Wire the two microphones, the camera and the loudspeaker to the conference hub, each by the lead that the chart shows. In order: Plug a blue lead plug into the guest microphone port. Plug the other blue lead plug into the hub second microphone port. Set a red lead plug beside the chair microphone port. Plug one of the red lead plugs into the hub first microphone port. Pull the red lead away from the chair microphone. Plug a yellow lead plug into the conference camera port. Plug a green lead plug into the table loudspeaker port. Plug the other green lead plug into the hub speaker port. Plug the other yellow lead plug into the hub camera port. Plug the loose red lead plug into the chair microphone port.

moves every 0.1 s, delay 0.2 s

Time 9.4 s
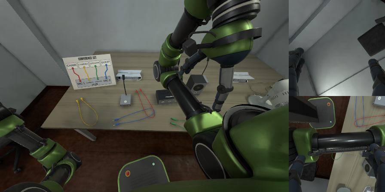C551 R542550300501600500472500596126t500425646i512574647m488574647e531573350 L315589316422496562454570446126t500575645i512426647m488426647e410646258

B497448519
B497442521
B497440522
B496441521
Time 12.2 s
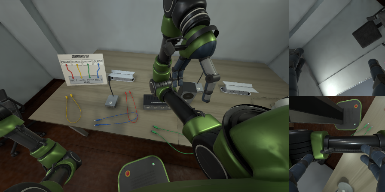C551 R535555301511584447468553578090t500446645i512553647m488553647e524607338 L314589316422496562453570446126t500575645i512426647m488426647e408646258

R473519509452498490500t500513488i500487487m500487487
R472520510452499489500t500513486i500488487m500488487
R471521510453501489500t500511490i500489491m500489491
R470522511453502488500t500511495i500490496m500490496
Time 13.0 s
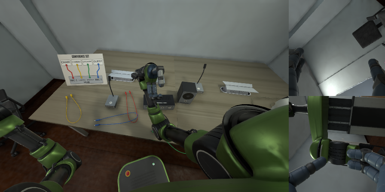C551 R514567308521478405489596475032t500475630i512524631m488524631e534651293 L314589316422496562453570446126t500575645i512426647m488426647e408646258

R463529517457511480500t500508498i500496499m500496499
R461531518459513477500t500500502i500501501m500501501
R459533519461514475500t500501500i500498500m500498500
R457535521463516471500t500498502i500502501m500502501
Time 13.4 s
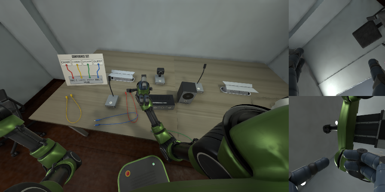C551 R500576315499428430503570428022t500480627i512519629m488519629e545659270 L314589317422496562453570446126t500575645i512426647m488426647e408646258

R456535521466516469500
R459534520471515469500
R463530517477513472500
R472522513484509478500
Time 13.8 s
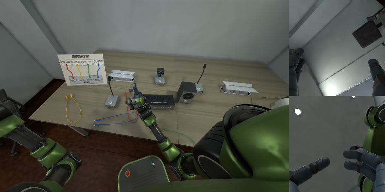C551 R483588324461413471504529404025t500478629i512520630m488520630e557659253 L314589317422496562453570446126t500575645i512426647m488426647e408646258

R480514508489506484500
R489507504494503491500
hold
R500500500
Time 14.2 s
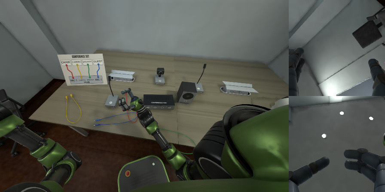C551 R472597329437422494499509400026t500478629i512521630m488521630e560659249 L314589317422496562453570446126t500575645i512426647m488426647e408646258

hold
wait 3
R502498499
hold
R502498499
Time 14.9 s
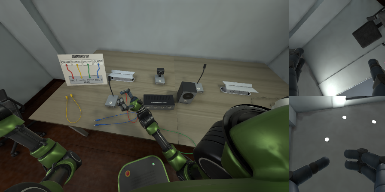C551 R471597329436424495498508400026t500478629i512521630m488521630e560659249 L314589317422496562453570446126t500575645i512426647m488426647e408646258

hold
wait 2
R501500499500501499500
R496502501500501497500
R487507504499502493500
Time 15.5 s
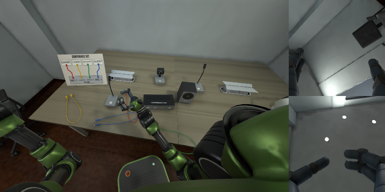C551 R472597329436424495498508400026t500478629i512521630m488521630e561659249 L314589317422496562453570446126t500575645i512426647m488426647e408646258

R475513508499502489500
R463521512499504483500
R453529516500505478500
R444536517500506472500
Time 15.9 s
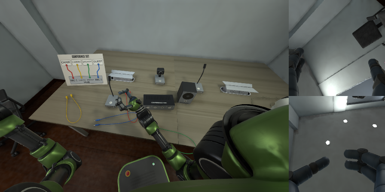C551 R465600331429430497497507400026t500478629i512521630m488521630e559659252 L314589317422496562453570446126t500575645i512426647m488426647e408646258

R438545518501506467500
R436552518502507462500
R436559517503507458500
R439563515504506454500
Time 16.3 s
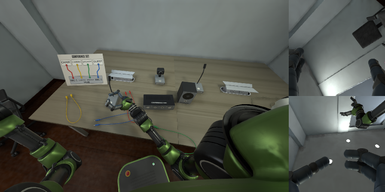C551 R444615338409458503493510401026t500478629i512521630m488521630e551660260 L314589317422496562453570446126t500575645i512426647m488426647e408646258

R445566513505506451500
R454565510506505449500
R465562506507503448500
R477555502507502447500
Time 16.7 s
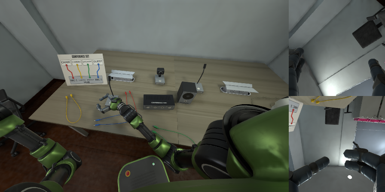C551 R422639344401513510493519402026t500478629i512521630m488521630e539658270 L314589317422496562453570446126t500575645i512426647m488426647e408646258

R486546498505501449500
R490536493500501453500
R491526488494502459500
R492517483490504464500
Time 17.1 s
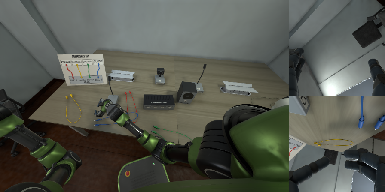C551 R414660345428568515506527404026t500478629i512521630m488521630e523653277 L314589317422496562453570446126t500575645i512426647m488426647e408646258

R495508479489505468500
R498500476490505471500
R500494475491505474500
R502490475492505478500
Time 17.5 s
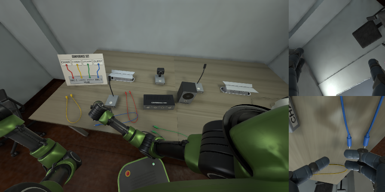C551 R412667339464593508511512401026t500478629i512521630m488521630e506644281 L314589317422496562453570446126t500575645i512426647m488426647e408646258

R503487476493504481500
R503487479494503485500
R503488484495503488500
R503492488497502492500
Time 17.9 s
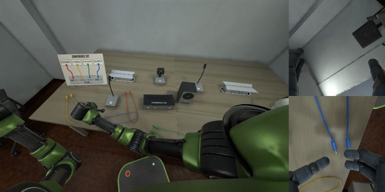C551 R413664330491600499507500400026t500478629i512521630m488521630e495636282 L315589317422496562453570446126t500575645i512426647m488426647e409646258

R502495493498501495500
hold
hold
hold
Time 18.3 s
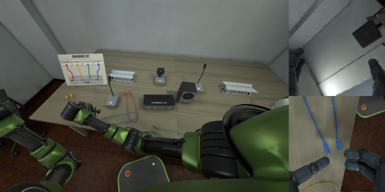C551 R414661326500600496504496400026t500478629i512521630m488521630e491633282 L315589317422496562453570446126t500575645i512426647m488426647e409646258

R501504499500499501500
R501510499500497501500
R500520497500494500500
R500527496500492500500
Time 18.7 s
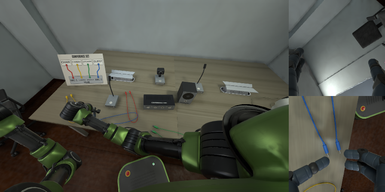C551 R414662326500600495505495400026t500478629i512521630m488521630e492633282 L315589317422496562453570446126t500575645i512426647m488426647e409646258

R499532496501491500500
R499532496501491501500
R500528496500493501500
R501522497
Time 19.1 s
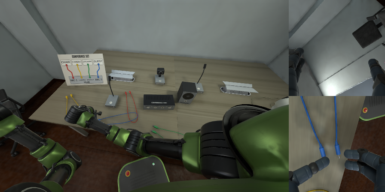C551 R413672325501600496515496401026t500478629i512521630m488521630e495636280 L315589317422496562453570446126t500575645i512426647m488426647e409646258

R501516498500498500500
R501513499
R501512499
R501511499
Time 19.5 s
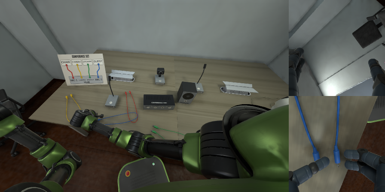C551 R413680324501600496520495402026t500478629i512521630m488521630e496638280 L315589317422496562453570446126t500575645i512426647m488426647e408646258

R501509499
R501509499t500499501
Rt500498502
Rt500497503
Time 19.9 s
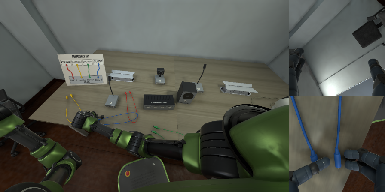C551 R412683325501600496520496402024t500480628i512521630m488521630e496638280 L314589317422496562453570446126t500575645i512426647m488426647e408646258

R502507497t500496504
hold
Rt500495505
Rt500494505
R502505497t500494505
R501504497t500499504i500496500m500496500
Rt500502502
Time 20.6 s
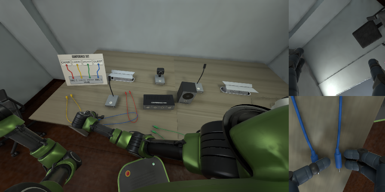C551 R412683325500600497520497402024t500480628i512521630m488521630e496638280 L314589317422496562453570446126t500575645i512426647m488426647e408646258

R501505498t500503501i500495500m500495500
Rt500503501i500495500m500495500
R502505497499500500500t500503501i500495500m500495500
Rt500503502i500495500m500495500
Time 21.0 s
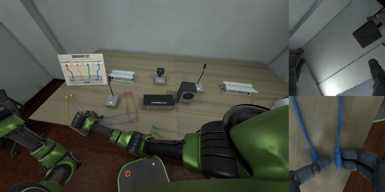C551 R412683325501600497520497402016t500483628i512516630m488516630e496638280 L314589317422496562453570446126t500575645i512426647m488426647e408646258

Rt500502502i500495500m500495500
Rt500502502i500495500m500495500
Rt500499501i500500499m500500499
Rt500502499i500498498m500498498
Rt500504498i500496497m500496497
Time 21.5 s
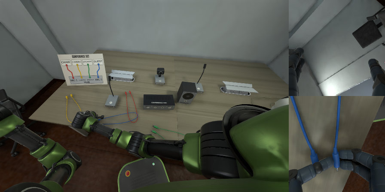C551 R412683325500600497520497402008t500486628i512511631m488511631e496638280 L314589317422496562453570446126t500575645i512426647m488426647e408646258

Rt500505498
hold
hold
R502502499
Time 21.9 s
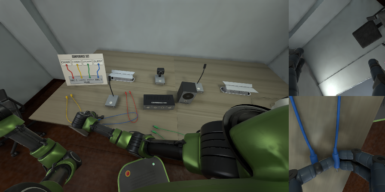C551 R412683325500600496520496402007t500487626i512511629m488511630e496638280 L315589317422496562453570446126t500575645i512426647m488426647e408646258

hold
R502500499
R503496499
R502490499
R502480499
R501472499
R501466499
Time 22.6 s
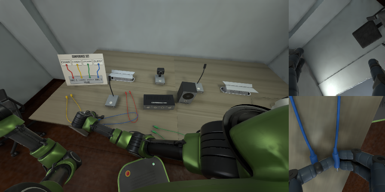C551 R413681324501600496520496402007t500487627i512511630m488511630e496638279 L315589317422496562453570446126t500575645i512426647m488426647e409646258

R501463499
R501468500
R501476500
R501487499
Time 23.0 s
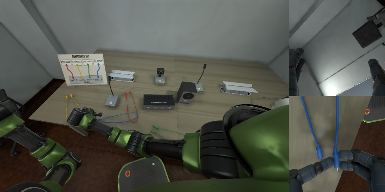C551 R413669324500600496520496402007t500487627i512511630m488511630e494636280 L315589317422496562453570446126t500575645i512426647m488426647e408646258

R501494499
hold
hold
R508492500496498503500
